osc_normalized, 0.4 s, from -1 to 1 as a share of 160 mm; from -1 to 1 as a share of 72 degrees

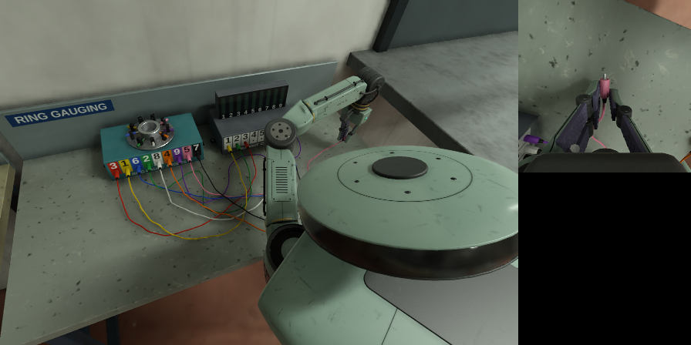R 343 -598 77, 1 -1 -100, -98 20 -1, 13. Base. Camera 168 288 792, 34 -55 -76, -80 -60 8

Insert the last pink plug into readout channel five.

[0.395, 0.465, 0.026, -0.002, 0.001, 0.342, 1.00, 0.000, 0.000, 0.000]
